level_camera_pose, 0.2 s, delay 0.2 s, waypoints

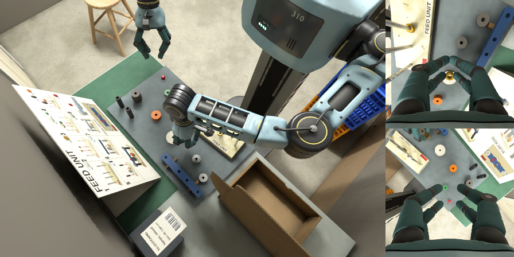R -113 601 518, 1 93 -38, -100 0 -2, 25, tips 19 -20 131, 19 21 131, -19 21 131, -19 -21 131. L -2 754 290, 11 99 -7, -48 0 -88, 0, tips 19 6 131, 19 -7 131, -19 -15 131, -19 15 131. Base. Camera 847, 1 92 40, 100 -1 0
R472650380501593462400500498025t500500500i500500500m500500500r500500500 L499688322511599493452500412000t500500500i500500500m500500500r500500500 B500500500

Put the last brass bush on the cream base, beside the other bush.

R472650380501593464400500497025i500501500 L503685326505599487406500465000t500497499i500505498m500506498r500495498
